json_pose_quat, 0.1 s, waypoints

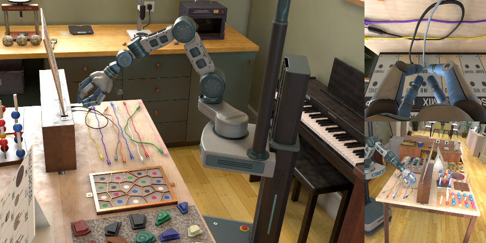R 714 21 109, 62 32 -72, 13 86 49, 23, tips 0 -21 158, 21 0 158, 0 20 158, -21 0 157. Base. Camera 38 1670 925, 12 -88 -45, -98 -17 7
{"arm": {"position": [0.714, 0.021, 0.109], "rotation": [0.303, 0.142, 0.916, 0.222], "gripper": 0.023, "thumb": [0.000, -0.021, 0.158], "index": [0.021, 0.000, 0.158], "middle": [0.000, 0.020, 0.158], "ring": [-0.021, 0.000, 0.157]}, "base": [0.000, 0.000, 0.000]}

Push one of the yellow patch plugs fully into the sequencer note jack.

{"arm": {"position": [0.671, 0.034, 0.129], "rotation": [0.270, 0.052, 0.931, 0.241], "gripper": 0.022}, "base": [0.000, 0.000, 0.001]}
